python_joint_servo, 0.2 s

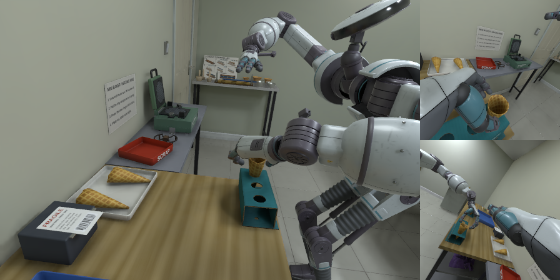R joints -13 131 54 130 141 -15 -31, 540 23 316, 10 39 -92, 22 89 40, 35, tips 72 128 92, 38 177 119, 6 190 126. L joints 121 100 -99 125 125 -43 6, 507 340 142, -21 -65 -73, -96 27 3, 64, tips 21 -16 153, 30 -100 155, 6 -100 154. Torso joints 401. Base. Camera 626 1049 494, 4 -92 -39, -99 -7 7
right.servo_j([-0.229, 2.280, 0.937, 2.274, 2.466, -0.268, -0.535])
right.gripper.move(0.035)
right.move_thumb(0.072, 0.128, 0.092)
right.move_index(0.038, 0.177, 0.119)
right.move_middle(0.006, 0.190, 0.126)
left.servo_j([2.119, 1.739, -1.733, 2.183, 2.188, -0.748, 0.098])
left.gripper.move(0.064)
left.move_thumb(0.021, -0.016, 0.153)
left.move_index(0.030, -0.100, 0.155)
left.move_middle(0.006, -0.100, 0.154)
torso.move(0.401)
base.move(0.000, 0.000, 0.000)

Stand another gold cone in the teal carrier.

right.servo_j([-0.234, 2.280, 0.939, 2.271, 2.467, -0.270, -0.538])
right.move_thumb(0.073, 0.128, 0.092)
left.servo_j([2.152, 1.692, -1.681, 2.110, 2.119, -0.843, 0.294])
left.move_thumb(0.021, -0.015, 0.153)
